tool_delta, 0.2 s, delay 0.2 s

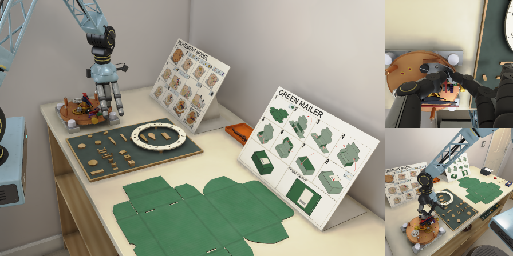R -320 717 1514, 0 100 1, 45 1 -89, 10, tips 0 -17 175, 30 113 167, 0 17 177, -30 112 168. Base. Camera 804, 2 47 88, 100 -5 0

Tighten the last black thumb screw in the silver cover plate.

R501500501500501449503t500498500i500498502m500501500r500496503 B500500500
